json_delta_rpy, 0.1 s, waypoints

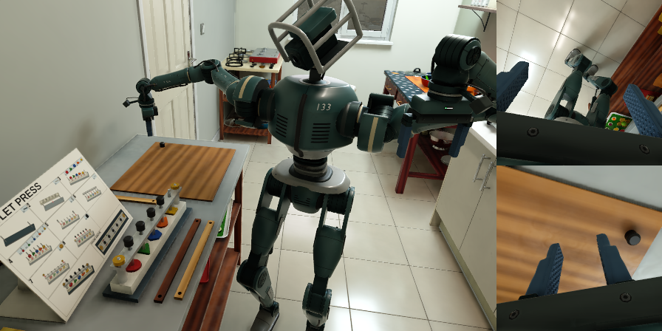R -1 -744 130, 1 0 -100, -71 -71 0, 40. L 336 351 424, 0 0 -100, 50 -86 0, 110. Base. Camera 1129 290 740, -80 -38 -47, -44 90 3

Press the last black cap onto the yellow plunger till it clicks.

{"right": {"position": {"x": -70.0, "y": -17.0, "z": -25.1}, "rotation": {"roll": 0.0, "pitch": 0.6, "yaw": -11.0}}, "left": {"position": {"x": -0.2, "y": 0.2, "z": 0.1}, "rotation": {"roll": -0.3, "pitch": 0.0, "yaw": -0.4}}, "base": {"forward": 0.5, "left": 0.1, "turn_left": 0.0}}
